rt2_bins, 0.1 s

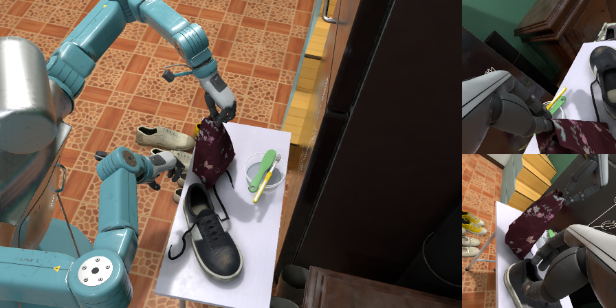R 445 143 773, 6 8 -99, 57 81 10, 30, tips 15 24 124, 21 69 125, 4 69 126. L 543 318 843, 1 0 -100, -92 39 -1, 0, tips 14 -38 126, 22 -49 125, 4 -47 126. Camera 698 -523 1807, -8 61 -79, 97 22 6

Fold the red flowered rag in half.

0 128 128 128 128 128 128 176 128 128 128 128 128 128 128 128 128 128 128 128 128 128 128 255 128 128 128 128 128 128 128 128 128
